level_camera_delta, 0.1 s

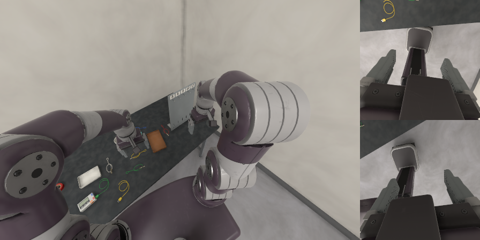R 100 482 366, 0 100 0, 90 0 44, 94. L -209 532 270, 0 100 -1, 90 0 44, 94. Base. Camera 1028, 0 76 65, 100 0 0

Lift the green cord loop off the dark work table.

R500500498500500500500 L500500498500500500500 B515492497
